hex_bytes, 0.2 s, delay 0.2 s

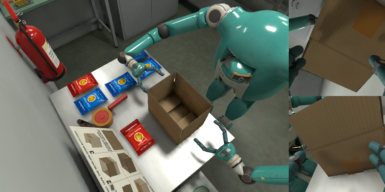R 15 861 603, 73 13 -67, -67 35 -66, 106, tips 0 -62 146, 12 60 147, -12 63 147. L 254 874 321, -59 -1 81, -73 44 -52, 108, tips 0 63 146, 12 -63 147, -12 -61 147. Base. Camera 987, -4 86 52, 100 4 0

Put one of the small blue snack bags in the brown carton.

7EF7E36AA9365955B22848008008008008008008008008007D7729767800800800279800800800800800800800800800800800800
